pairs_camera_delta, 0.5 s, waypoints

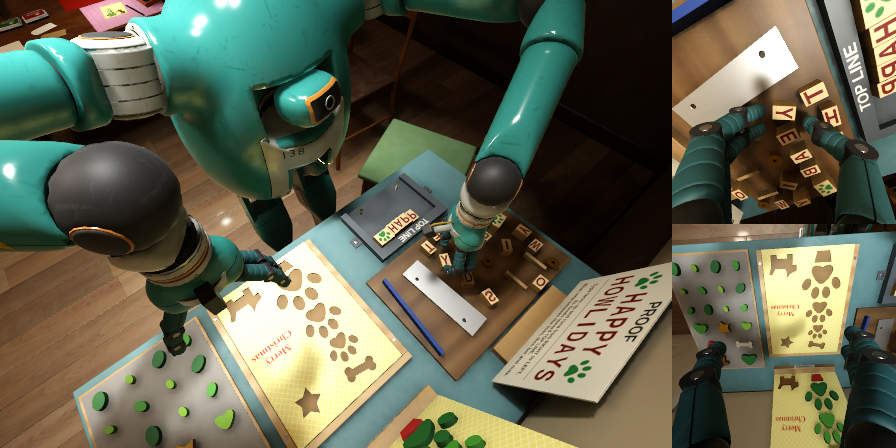R -135 107 408, 3 53 85, 78 -54 31, 126, tips 0 -75 146, 12 74 147, -12 74 147. L 236 63 665, 3 53 85, -13 -84 53, 40, tips 0 29 146, 12 -28 147, -12 -28 147. Base. Camera 664, -3 -53 -85

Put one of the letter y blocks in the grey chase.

R: position x=+0 y=+0 z=+0 | L: position x=+2 y=+11 z=+17 rotation rx=+0.0 ry=+0.1 rz=+0.1 grip=+1 thumb thumb_x=+0 thumb_y=+0 thumb_z=+0 index index_x=+0 index_y=+0 index_z=+0 middle middle_x=+0 middle_y=+0 middle_z=+0 | base forward=+0 left=+0 turn_left=+0.0
